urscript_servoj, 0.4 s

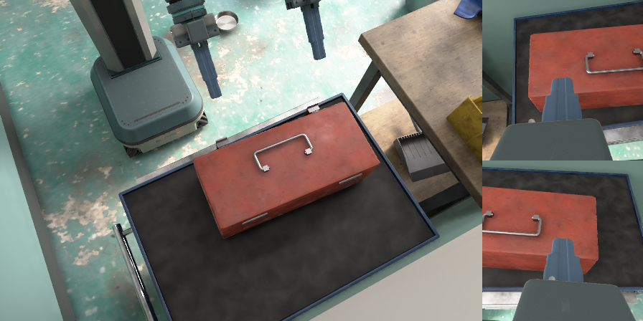R joints -27 90 132 -31 -49 43, 787 103 1256, 76 -5 -64, -7 -100 -1, 0. L joints 17 68 126 24 -45 -31, 799 334 1255, 76 -6 -65, -7 -100 1, 0. Torso joints 921. Camera 1145 -25 1887, -30 16 -94, 45 90 1
servoj([-0.4728, 0.090, 0.132, -0.5455, -0.8532, 0.7536]) # right
rq_move(255) # right
servoj([0.3031, 0.068, 0.126, 0.4103, -0.7840, -0.5367]) # left
rq_move(255) # left
set_torso([0.921])

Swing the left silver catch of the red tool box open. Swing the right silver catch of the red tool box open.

servoj([-0.4747, 0.090, 0.131, -0.5557, -0.8475, 0.7617]) # right
servoj([0.3046, 0.067, 0.125, 0.4196, -0.7762, -0.5441]) # left
set_torso([0.873])
